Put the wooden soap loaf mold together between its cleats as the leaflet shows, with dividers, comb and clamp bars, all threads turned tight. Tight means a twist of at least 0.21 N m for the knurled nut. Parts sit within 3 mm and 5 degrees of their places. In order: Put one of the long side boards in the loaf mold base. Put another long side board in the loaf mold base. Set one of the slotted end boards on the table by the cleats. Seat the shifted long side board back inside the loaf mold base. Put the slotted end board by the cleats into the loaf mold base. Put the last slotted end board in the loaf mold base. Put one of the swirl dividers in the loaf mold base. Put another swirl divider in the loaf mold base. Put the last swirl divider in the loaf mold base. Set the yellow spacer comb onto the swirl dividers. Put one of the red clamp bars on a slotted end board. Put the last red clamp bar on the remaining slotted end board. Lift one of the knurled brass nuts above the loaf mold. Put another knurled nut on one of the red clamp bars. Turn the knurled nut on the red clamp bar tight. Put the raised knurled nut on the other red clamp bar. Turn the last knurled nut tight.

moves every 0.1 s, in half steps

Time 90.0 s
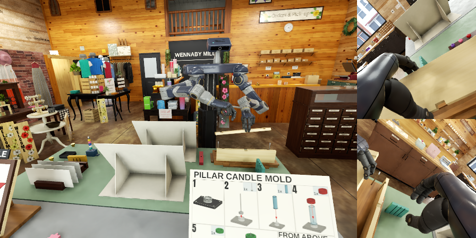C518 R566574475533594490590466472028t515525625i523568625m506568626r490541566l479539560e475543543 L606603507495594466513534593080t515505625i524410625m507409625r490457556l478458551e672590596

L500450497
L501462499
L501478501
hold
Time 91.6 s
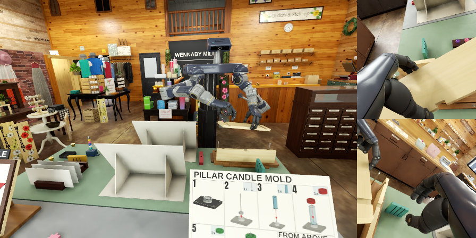C518 R566574475533594490590466472028t515525625i523568625m506568626r490541566l479539560e475543543 L611598509466594494478498598080t515505625i524409625m507409625r490457556l478458551e671586588

L514500506522482524500
R501498504 L515502508523482525500
L515500508523482525500t502470501m499514499
L517500506523482522500
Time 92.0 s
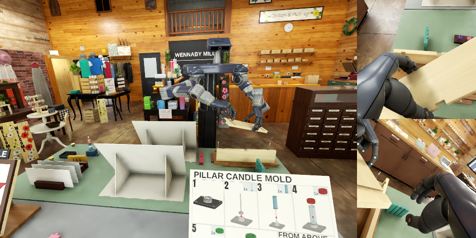C518 R566574475533594490590466472028t515525625i523568625m506568626r490541566l479539560e475543543 L613598510449586505467476591080t515505625i524409625m506409625r490457556l478458551e670587589

L514500506523482522500
L514502506522480524500
L514502506522480524500
L515502508522482524500
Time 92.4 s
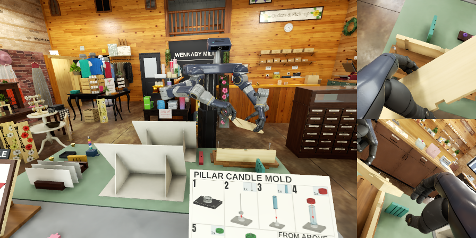C518 R566574475533594490590466472028t515525625i523568625m506568626r490541566l479539560e475543543 L615598511436576509461457582080t515504625i523409625m506409626r490457556l478458551e669588589

L515502508523482525500
L515502508523482525500e503502503
L514504509522482524500e503502503
L515504508522482524500e498504504
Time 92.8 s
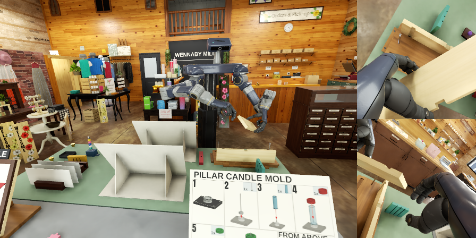C518 R566574475533594490590466472028t515525625i523568625m506568626r490541566l479539560e475543543 L618599512420559511461434565080t515504625i523409625m506409626r490457556l478458551e668589590

L514502509522482524500e494504505
L514502509523482522500e495504507
L514504509523482522500e497506506
L514504509522482524500t500471501i499517500e495508507
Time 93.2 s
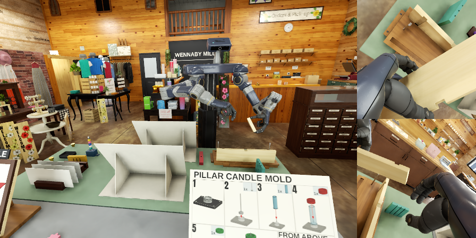C518 R566575475533594490590466472028t515525625i523568625m506568626r490541566l479539560e475543543 L620600513410542508466418546080t515504625i523409625m506409626r490457556l478458551e667591592

L512504510522482524500e494508508
L512502510522482524500e494506508
L511502509522482524500e494508508
L511504509523482525500e494508511
